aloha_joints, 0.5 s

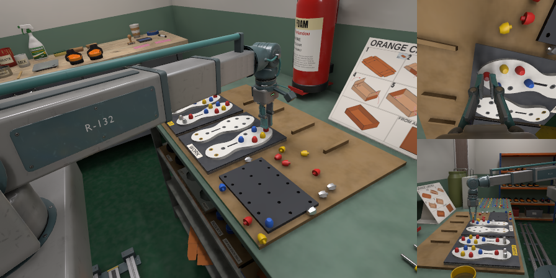R joints -23 84 135 131 -1 -84 -82, 719 276 69, 1 -1 -100, -97 -26 0, 11. Torso joints 705. Base. Camera 252 -359 525, 31 78 -54, 89 -44 -12
[-0.394, 1.463, 0.135, 0.131, -0.010, -1.458, -1.438, 0.12, 0.705, 0.000, 0.000, 0.000]

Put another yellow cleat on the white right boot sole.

[-0.426, 1.461, 0.111, 0.107, -0.295, -1.302, -1.480, 0.33, 0.706, 0.000, 0.000, 0.000]
